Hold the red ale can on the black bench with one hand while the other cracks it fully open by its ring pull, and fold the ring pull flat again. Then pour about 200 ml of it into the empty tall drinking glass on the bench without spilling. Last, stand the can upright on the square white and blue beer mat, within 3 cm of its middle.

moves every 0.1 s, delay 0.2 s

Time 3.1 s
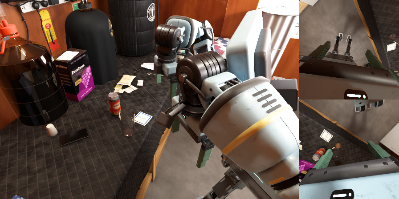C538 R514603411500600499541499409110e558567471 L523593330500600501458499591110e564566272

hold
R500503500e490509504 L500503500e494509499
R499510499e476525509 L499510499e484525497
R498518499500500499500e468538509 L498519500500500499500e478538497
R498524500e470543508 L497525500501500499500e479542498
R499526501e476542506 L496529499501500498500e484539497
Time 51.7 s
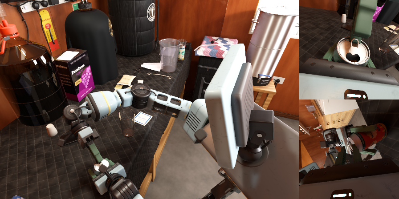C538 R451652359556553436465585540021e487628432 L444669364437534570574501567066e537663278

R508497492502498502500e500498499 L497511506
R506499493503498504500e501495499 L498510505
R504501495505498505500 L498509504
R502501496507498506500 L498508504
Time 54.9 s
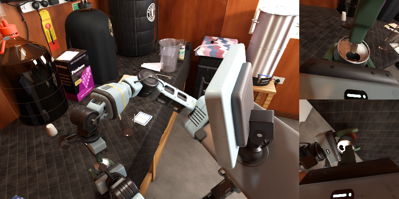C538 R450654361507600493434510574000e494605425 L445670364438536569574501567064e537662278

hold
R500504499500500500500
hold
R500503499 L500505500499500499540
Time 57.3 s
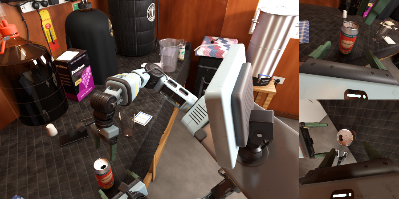C538 R454650367490595470423512563094e500608446 L467664343437537569574500567109e548664251

R501507503486493513500 L526489479
R501507501486494514500 L517492486
R500508500487495514500 L508496494
R499509499488495513500
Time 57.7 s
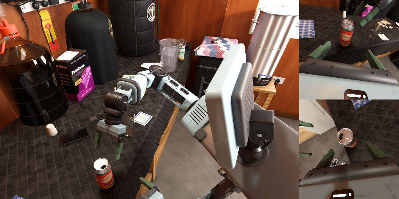C538 R454653369477583449415508552098e505618461 L480658332438537569574500567109e558661237

R498510498490496510500 L500500500
R498510498493497507500
R500507499
R500503500499500501500
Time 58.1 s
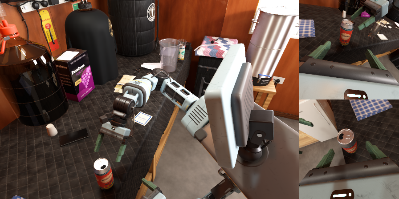C538 R454657368467569435411501546098e510627470 L481657331438537569574500567109e560661236

R500500500
hold
R500500499
R498505496
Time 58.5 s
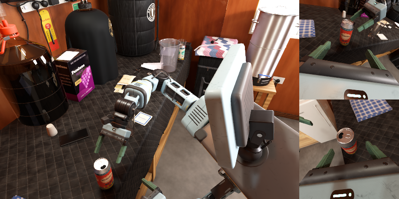C538 R454658368466567434411500545098e511629471 L481657331438537569574500567109e560661236

R497510493
R495517488
R493523485
R493522484e487501487
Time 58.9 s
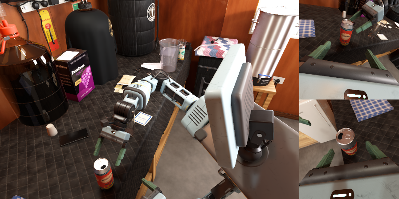C538 R453661366466567434411500545098e510629470 L481657331438537569574500567109e560661236

R494518486
R495513489
R496509492
R498505496
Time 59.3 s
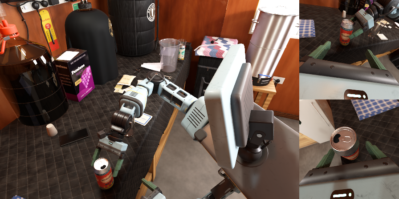C538 R450670360466567434411500545098e505629464 L481657331438537569574500567109e560661236

R499502499
hold
hold
R500500500500500500494
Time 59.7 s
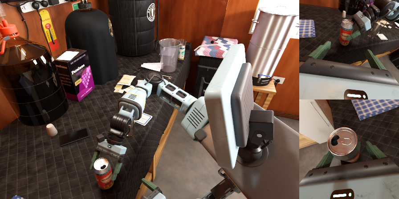C538 R449672358466567434411500545098e503628462 L481657331438537569574500567109e560661236

hold
R500500500500500500494
hold
R500500500500500500494
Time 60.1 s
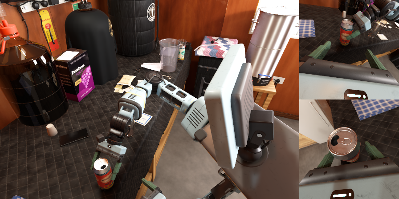C538 R449672358466567434411500545086e503628462 L481657331438537569574500567109e560661236

hold
R500500500500500500494
hold
R500500500500500500494
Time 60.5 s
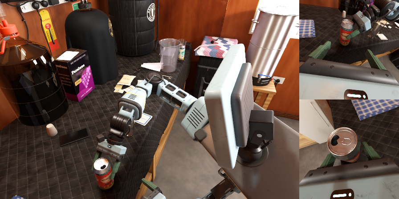C538 R449672358466567434411500545074e503628462 L481657331438537569574500567109e560661236

hold
R500500500500500500494
hold
R500500500500500500494
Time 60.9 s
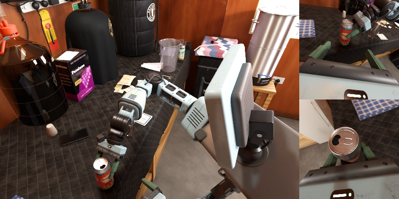C538 R449672358466567434411500545065e503628462 L481657331438537569574500567109e560661236

hold
R499500500500500500494
hold
hold
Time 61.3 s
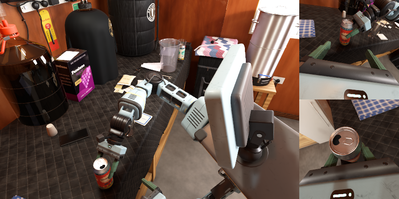C538 R449672358466567434411500545064e503628462 L481657331438537569574500567109e560661236

R500500500
hold
R500499500
R500494500
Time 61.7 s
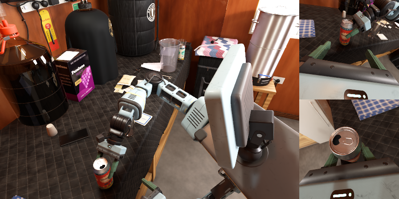C538 R449672358466567434411500545064e503628462 L481657331438537569574500567109e560661236

R500487501
R499477501
R498469503
R496464507500498500500
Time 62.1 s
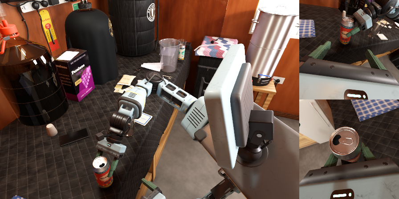C538 R449669358467567434411500545064e504627462 L481657331438537569574500567109e560661236

R494462513
R490463521499498500500
R488468527500497501500
R486473532500497501500
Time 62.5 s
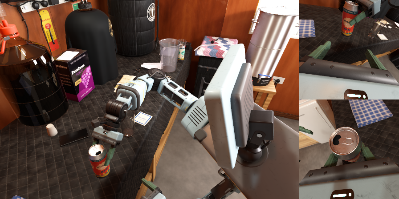C538 R447653362468567433410500543064e505624463 L481657331438537569574500567109e560661236

R485477535500498500500e506508509
R486480537500498500500e505509508
R487484539e507504508
R488486539500498500500e508503508
